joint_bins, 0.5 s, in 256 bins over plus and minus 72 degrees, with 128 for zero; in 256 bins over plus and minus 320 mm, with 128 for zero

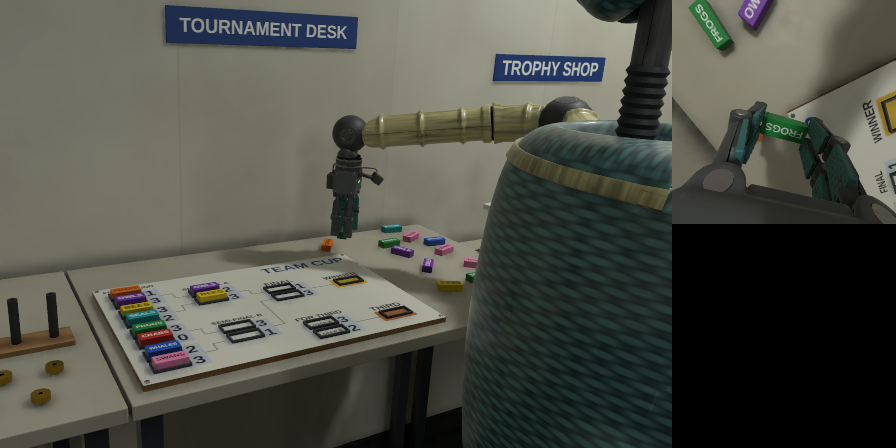R joints 105 46 69 85 101 81 2, 854 -316 71, 1 0 -100, -57 82 -1, 55. Torso joints 547. Base. Camera -266 729 545, 71 -64 -29, -66 -75 5

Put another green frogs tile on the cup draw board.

132 119 126 146 129 124 176 101 128 128 128 128
